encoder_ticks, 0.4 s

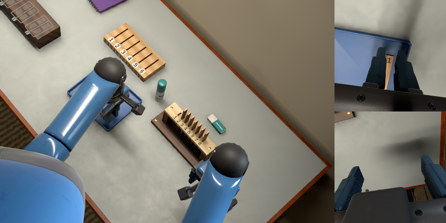R joints -27 24 86 0 -110 27, 519 7 939, 0 0 -100, 0 -100 0, 94. L joints 20 13 80 1 -93 78, 491 361 818, 1 -2 -100, -99 -13 -1, 18. Torso joints 744. Camera 89 -141 2132, 36 28 -89, 77 -62 12
1742,2318,3024,2048,802,2354,94,2276,2192,2961,2061,993,2932,18,744

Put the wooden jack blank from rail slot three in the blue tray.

1743,2319,3023,2048,802,2353,94,2291,2258,3018,2229,828,2944,30,744
